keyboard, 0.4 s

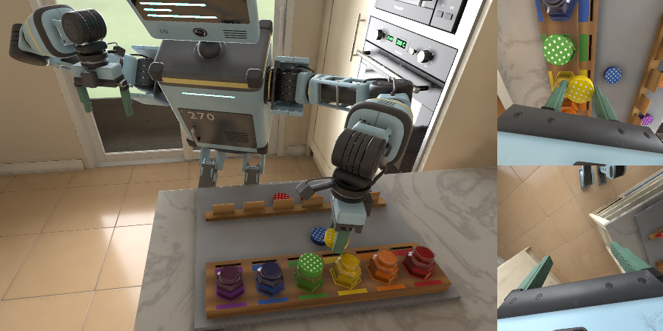R -380 353 762, 0 100 0, 98 0 -20, 110. L 185 484 429, 0 100 0, 12 0 99, 47. Base. Camera 608, 0 58 82, 100 0 0

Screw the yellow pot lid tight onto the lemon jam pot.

L> d19 f4 s30 q20 x9
